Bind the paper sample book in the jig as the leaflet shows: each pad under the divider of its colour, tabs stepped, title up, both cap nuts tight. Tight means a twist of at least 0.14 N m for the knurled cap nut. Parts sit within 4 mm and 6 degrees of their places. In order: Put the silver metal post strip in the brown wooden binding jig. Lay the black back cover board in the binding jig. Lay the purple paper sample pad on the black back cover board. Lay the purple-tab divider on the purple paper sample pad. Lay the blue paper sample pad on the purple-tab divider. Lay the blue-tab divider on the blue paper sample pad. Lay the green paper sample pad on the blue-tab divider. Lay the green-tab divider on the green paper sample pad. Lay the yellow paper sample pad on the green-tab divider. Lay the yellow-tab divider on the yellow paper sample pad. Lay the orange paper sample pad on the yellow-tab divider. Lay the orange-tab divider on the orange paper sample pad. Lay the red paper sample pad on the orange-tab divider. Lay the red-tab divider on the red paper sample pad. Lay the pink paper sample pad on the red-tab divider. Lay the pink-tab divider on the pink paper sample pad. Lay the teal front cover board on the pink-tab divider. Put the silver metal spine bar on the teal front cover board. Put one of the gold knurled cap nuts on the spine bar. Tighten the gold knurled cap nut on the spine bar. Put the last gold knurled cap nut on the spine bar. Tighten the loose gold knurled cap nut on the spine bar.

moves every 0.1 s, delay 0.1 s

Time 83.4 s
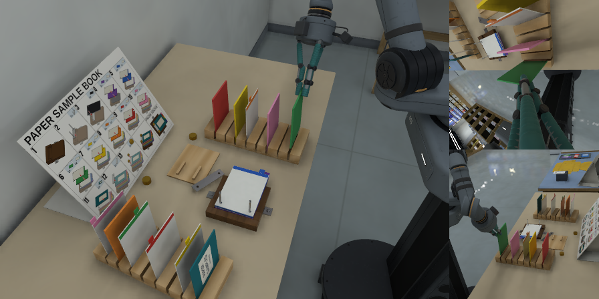C546 R554658463482580442485556582010e582559465

R489486484482514493500
R487500479480516493500
R486506476480517493500
R487507477481517492500
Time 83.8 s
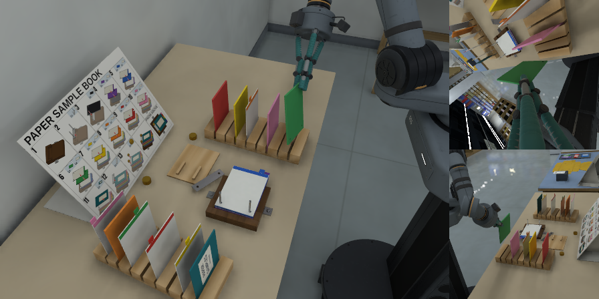C546 R550651456477566429506574567010e581562469

R487507477482516492500
R487507477482516492500
R487507478482516492500
R487507478482517492500
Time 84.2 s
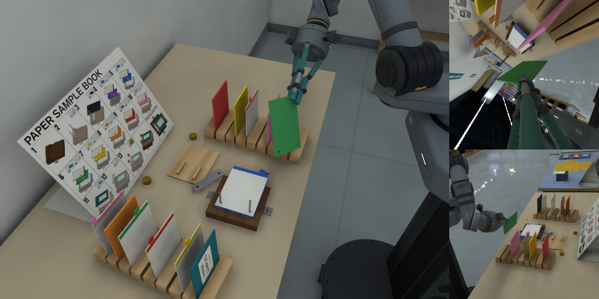C546 R544655446465548420529587539010e580570475

R487507478482517492500
R486507478482516492500
R487507479482516492500
R487507479482516492500
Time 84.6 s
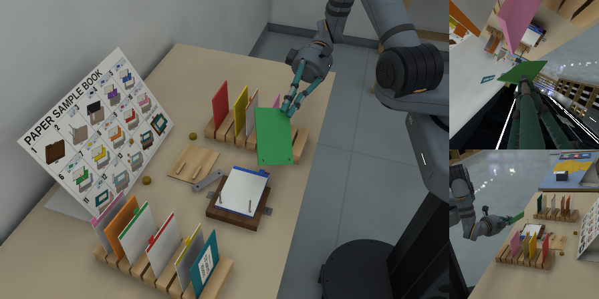C546 R538658437449531419546589505010e581579479

R487507479482516492500
R487508479482516492500
R487509480482516492500
R487511480482515492500
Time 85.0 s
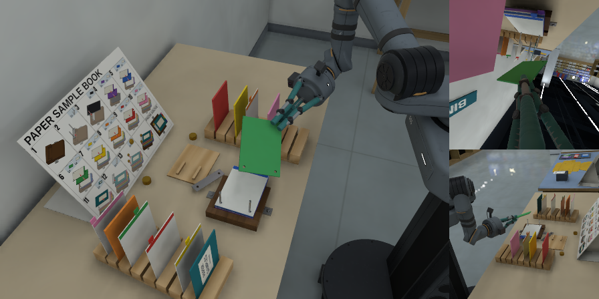C546 R532661428433516428553579468010e582591482

R487517483483515492500
R488522486484514493500
R491523490488510494500
R494522494492507496500
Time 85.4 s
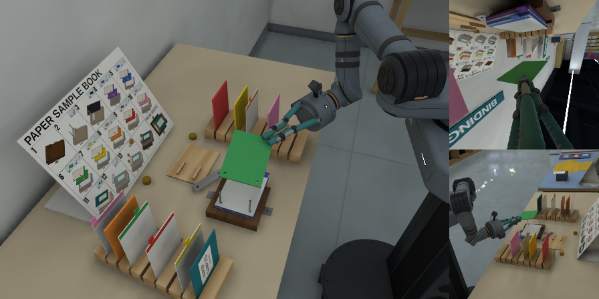C546 R527668420419506442549561438010e583608483

R497520497496504497500
R498516499
R500509500
R500503500500500500500
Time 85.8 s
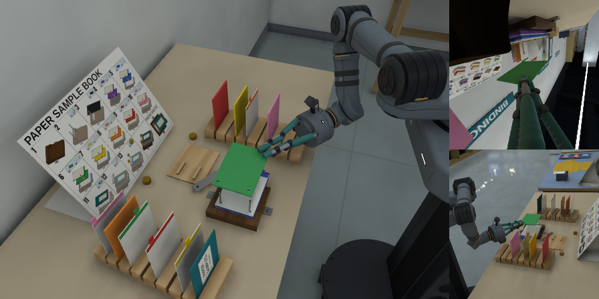C546 R525677418415505447547553430010e583620482

hold
hold
hold
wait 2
R501504500
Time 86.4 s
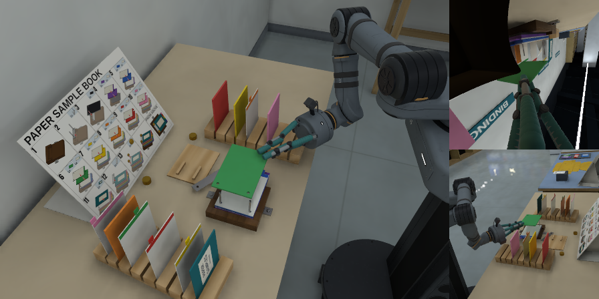C546 R525678418415505447547553430010e583620482

R502509500500499500500
R503512500501499499500
R503512499
R502509499
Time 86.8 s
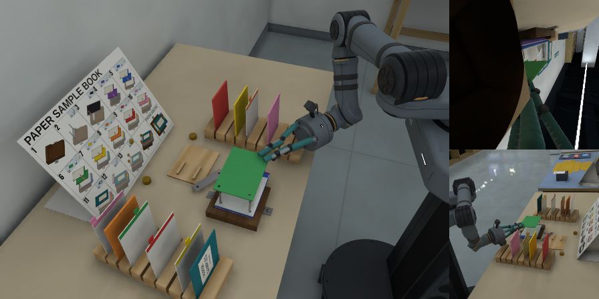C546 R526681418416506447548554430010e584623482

R501507500501500500500
R500504500
R499503501501499499500
R499502500
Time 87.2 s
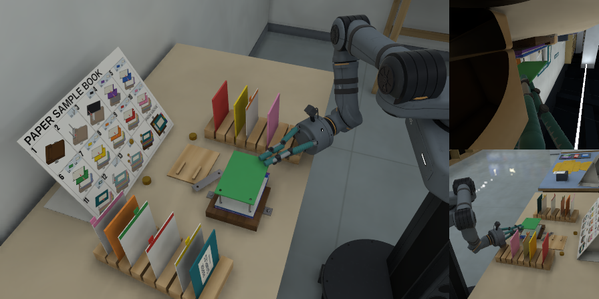C546 R526684418416506447548554431010e585626482

R499501499501500499500
R500500499
R502500499
R502500500
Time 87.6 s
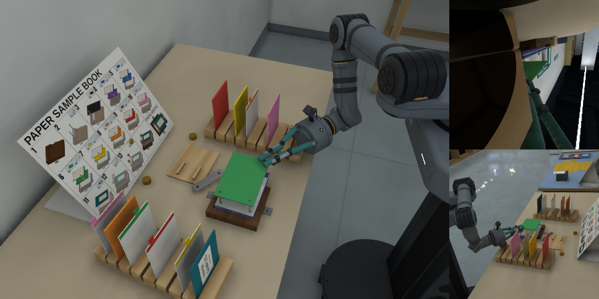C546 R526685418416508446549554432010e584625482

R501501501
R500501501
R499501500501500500500
R499504500502500500500
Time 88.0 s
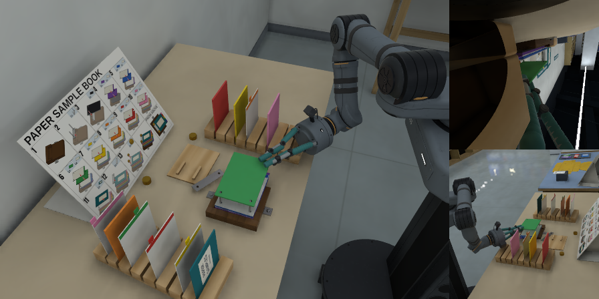C546 R526685418416508446549554432010e585626482

R500507500503500499500
R500507499505500498500
R500506499507500497500
R500506499506501498500
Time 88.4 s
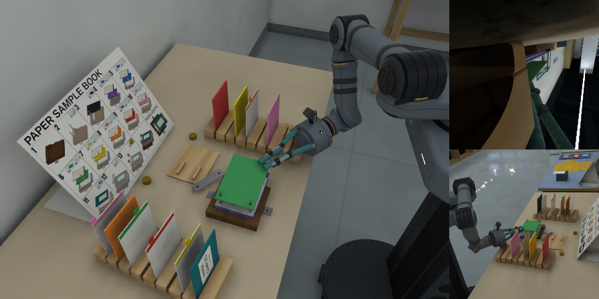C546 R526687418416512446550557434010e584625481

R500507499505500498510
R500505500503500499506
hold
hold
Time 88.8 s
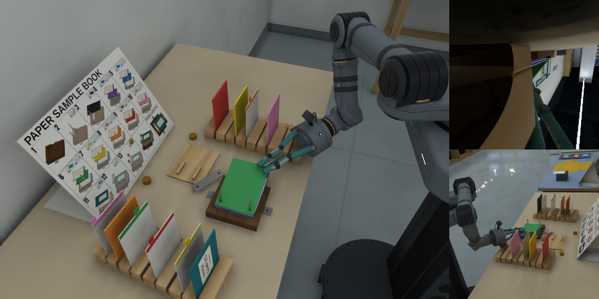C546 R526690417417518448551560439016e583623480

R500500500
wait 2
R504500505
R509500510
R514500514
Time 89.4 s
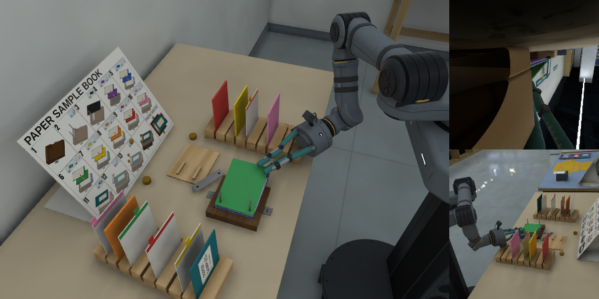C546 R526690418417518448551560439016e584623481

R517498515500500500507
R516488512501499500500
R513477507503497501500
R504470497508492504500
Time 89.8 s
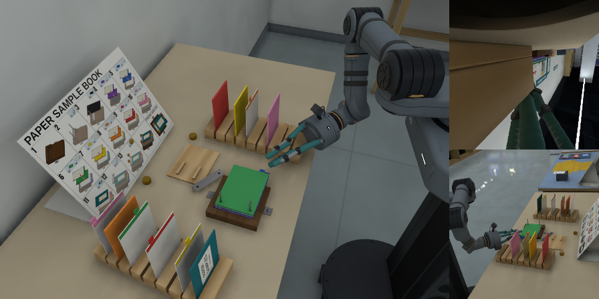C546 R533688424416518448551561439021e594621486

R495468489513487507500
R487467483515484508500
R482468482516483509500
R475472480517483510500
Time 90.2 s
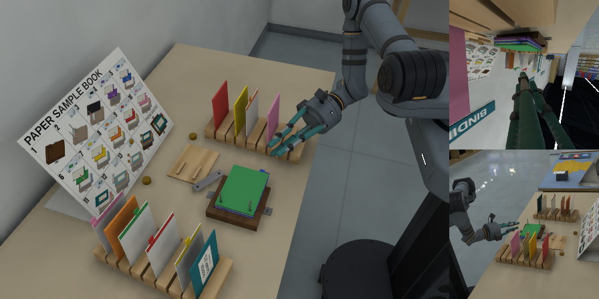C546 R532674421424522438555573459023e586601482

R468477478517483510500
R459481476516484510500
R453484475516484510500
R451486475516484510500
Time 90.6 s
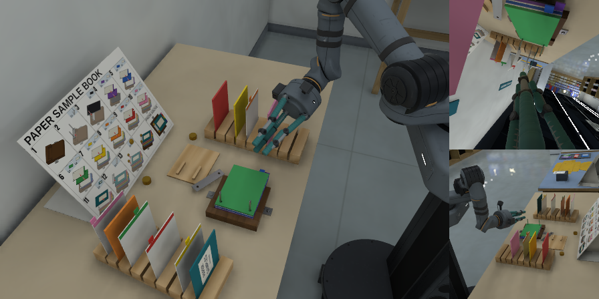C546 R519664412438531427550586494023e566583463

R451486476517484510500
R451486476517485510500
R450486476517485510500
R450487476517485510500
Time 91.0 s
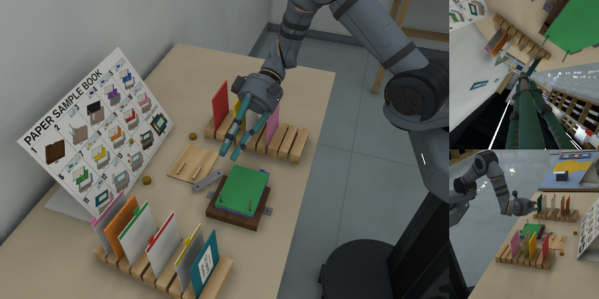C546 R498658401453542423535590527023e552574442

R450487476517485510500
R452490476517485510500
R455495477517485510500
R459501478516485510500
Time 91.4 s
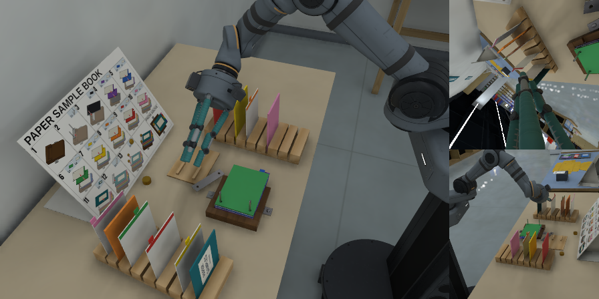C546 R478653391465556425513582555023e543573427

R463506481515486509500
R471513484512490507500
R479519487509493506500
R488520490
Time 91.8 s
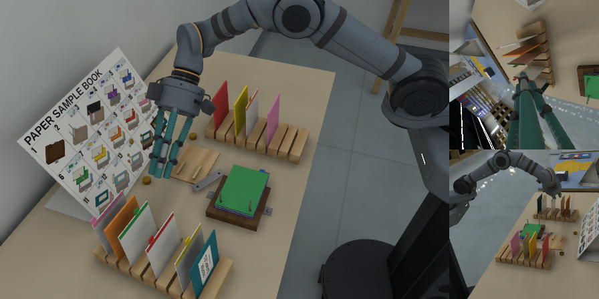C546 R463655383474568432491568572023e534581420

R494518494
R498511498500501501500
hold
R500501500
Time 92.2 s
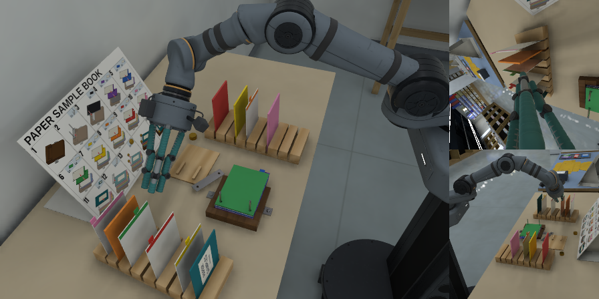C546 R459662379474570434486565574023e531586418

hold
hold
hold
R500505495501500501500
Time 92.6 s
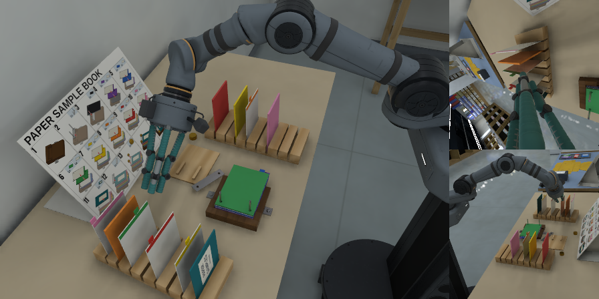C546 R459663379473570434486565575023e531586417

R499510489
R497513485501500501500
R496515486
R496514488
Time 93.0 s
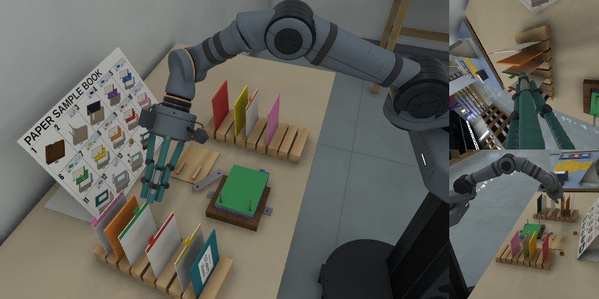C546 R459667375473571435485564575023e531588415

R495511491500501501477
R496506495
hold
R499500501500500500500
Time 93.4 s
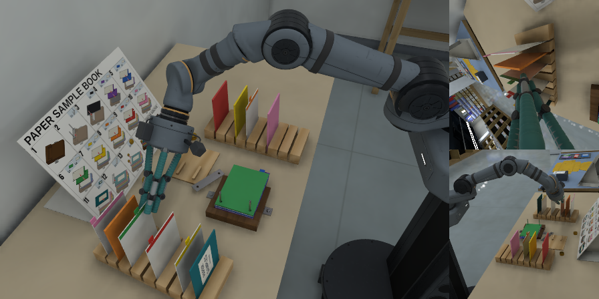C546 R457671371472570435485564575012e529591412

hold
R500500500
hold
hold
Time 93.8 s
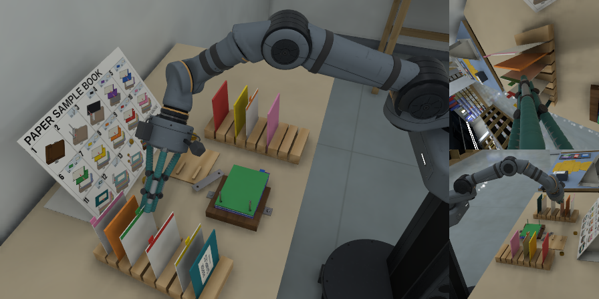C546 R457671372472570435485564575006e529591412

hold
hold
hold
R500491500
R500482501
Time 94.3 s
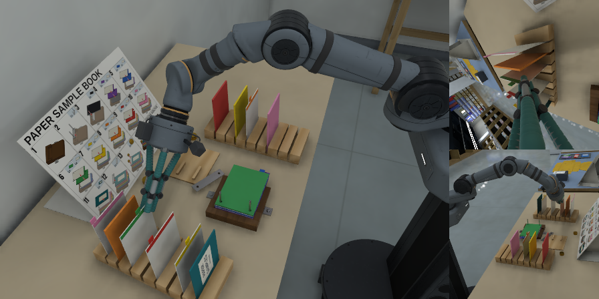C546 R457671372472570435485564575006e529591412

R500470503499500500500
R501460507496500502500
R507455519490500505500
R513454531484500507500
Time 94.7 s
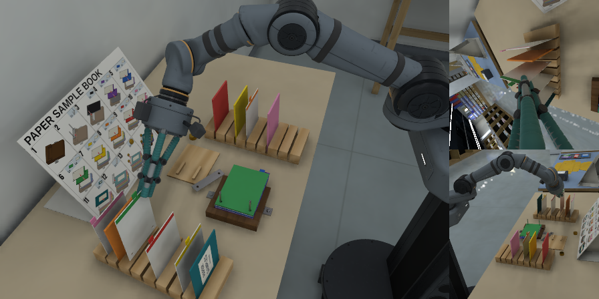C546 R457656374470567432484566573005e532584413

R516452537480501509500e516488537
R517454537479501508500
R522465532478504504500
R527478529478508498500
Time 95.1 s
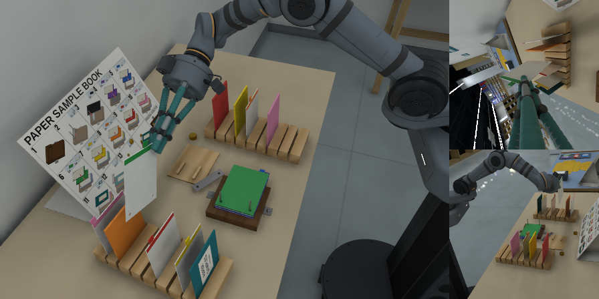C546 R464637389461542418477582553005e539577427

R531492525479510493500
R534503520480511489500
R535511515481511487500
R535515512481511487500
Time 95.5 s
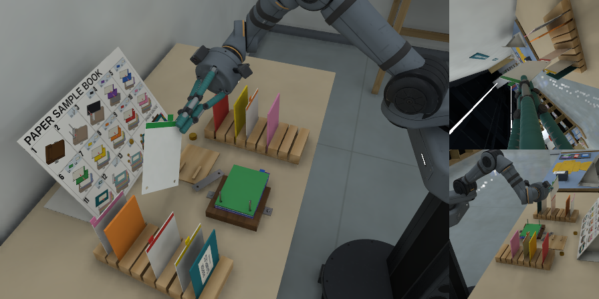C546 R478634399449522417495596528005e546574438

R536517511481511487500
R536519511481512487500
R536520511481512487500
R537520511481511487500
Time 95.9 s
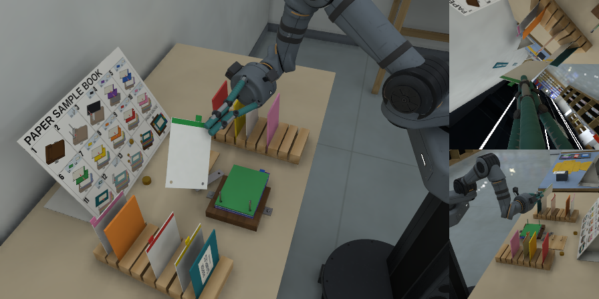C546 R493642405436510423516599499005e552577447

R537520511482511487500
R536521512482511487500
R536522511481511487500
R534523511481512487500
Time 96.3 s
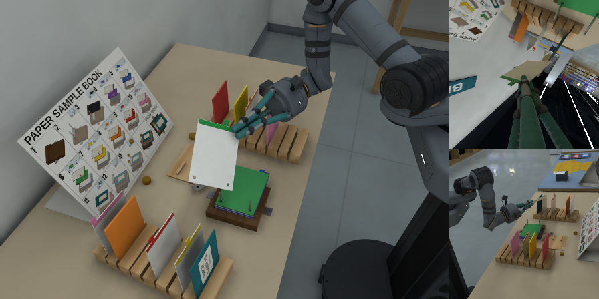C546 R508650410424503435530590469005e560588462

R531526510482512486500
R528530510482511486500
R523533511482511487500
R519533510484510488500
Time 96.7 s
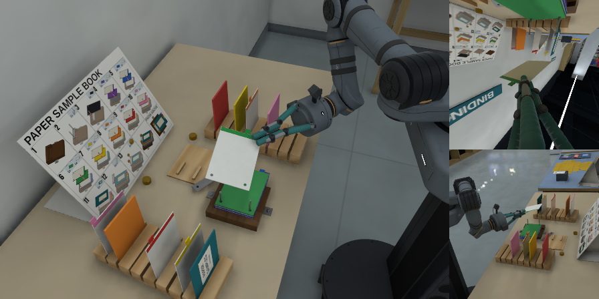C546 R521662415414502450537570439005e575606478

R514530506488507491500
R510526503492505493500
R505522502496502495500
R502517501
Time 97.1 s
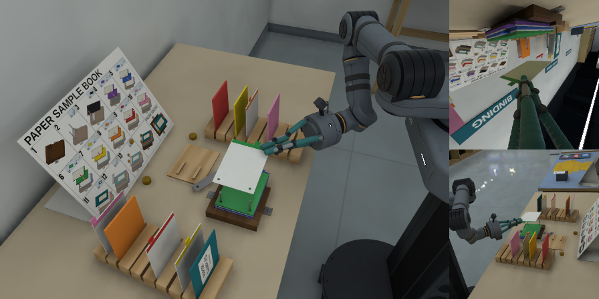C546 R527674418409504459536555425005e591624485

R500510500500500499500
hold
hold
hold
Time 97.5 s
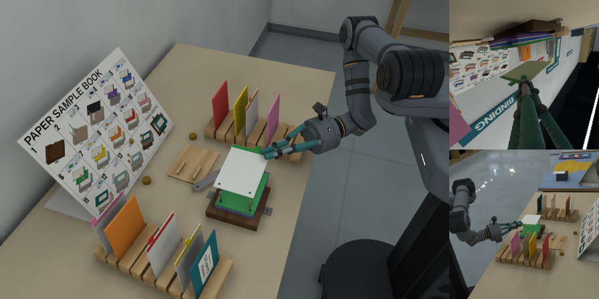C546 R527677418409505459537554424005e592628485

hold
Re502494491
Re503488484
Re501488480
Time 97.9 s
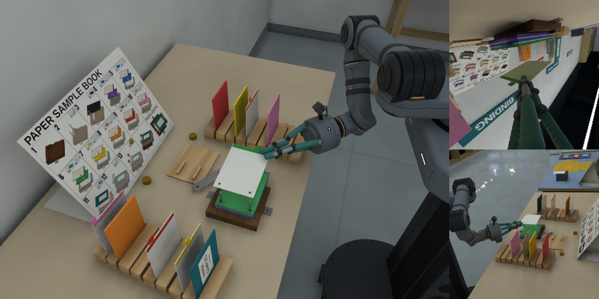C546 R527677418409505459537554424005e592627483

R500501500e501488479
Re500487477
Re500489477
Re500491477
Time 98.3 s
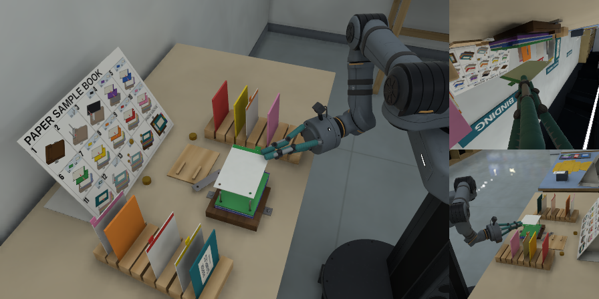C546 R527678418409505459537554425005e593621474

Re499492476
Re500492476
Re500493482
hold
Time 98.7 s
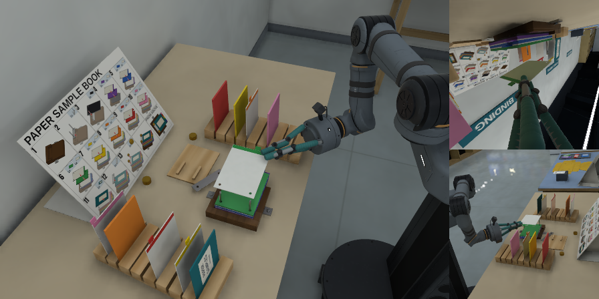C546 R527677418409505459537554425005e592617464

R500500501
hold
hold
R500505498
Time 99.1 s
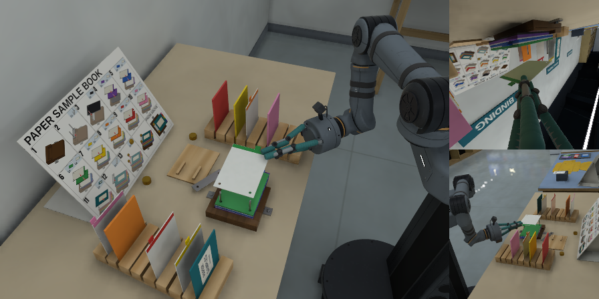C546 R527677418409505459537554424005e593617462

R501511498
R501514499
R500514500501500499500
R500511499
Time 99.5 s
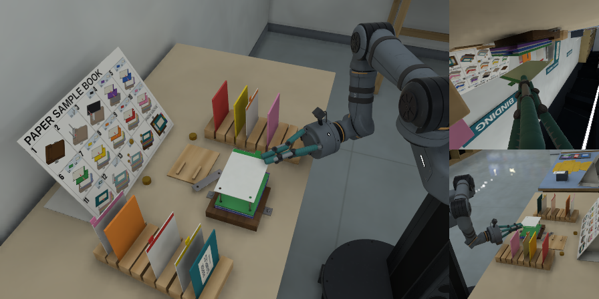C546 R527682417409504459537554424005e593621462

R500508499
R500505501501500500500
hold
R499501500501500499500
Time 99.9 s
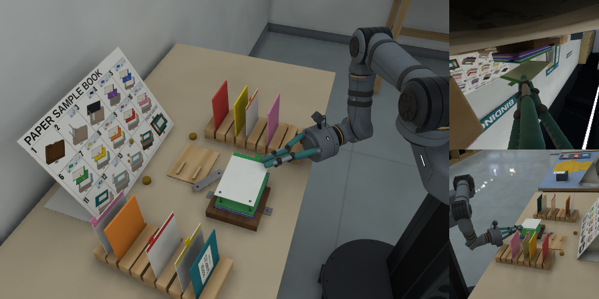C546 R527685417409505459537555425005e593624462

R499501498
R500501498
R502501499
hold
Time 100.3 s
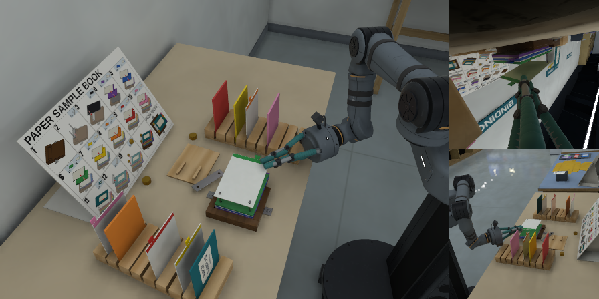C546 R527685417409506459537555425005e592624462

R501500501
R500501501
R499502501501499500500
R499503500502500500500
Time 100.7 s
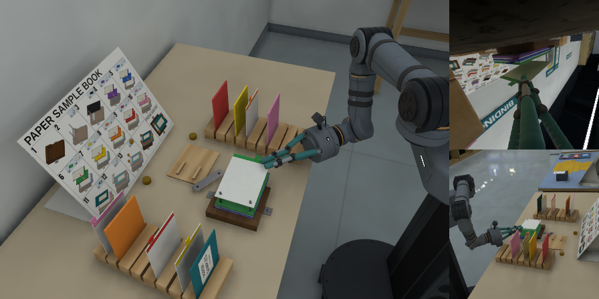C546 R527686417409507459538555426005e593624462

R499505499503500499500
R500506498504500498500
R500505499506500498500
R500506499506500498500
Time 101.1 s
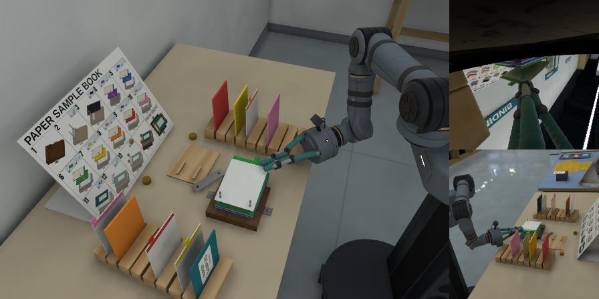C546 R527688417409510459539558429005e592624462

R500507499504500498510
R499504500502500499500
R500501500
R500500500
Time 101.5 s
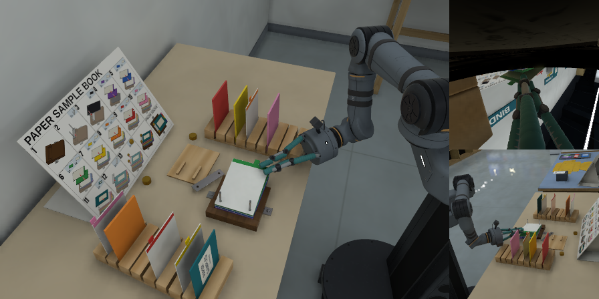C546 R527690417409514460540561432014e592623461

hold
hold
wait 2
R505500505
R510500510
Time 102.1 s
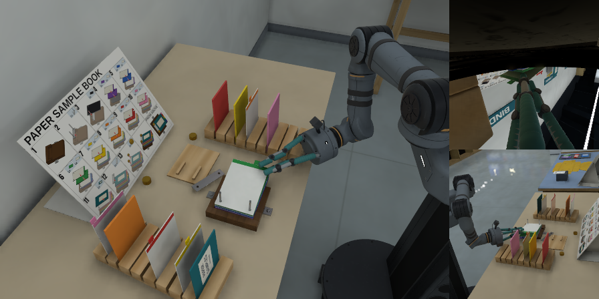C546 R527690417410514460540561432016e592623461

R514500513
R517498514500500500507
R518488512501499500500
R517477511503497501500
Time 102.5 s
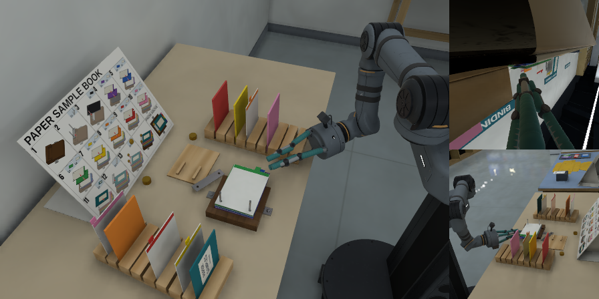C546 R533689422409514460540562432019e600622464

R513470512508491502500
R509467515513486504500
R508465516516483506500e487455497
R507464517517482507500e486460493
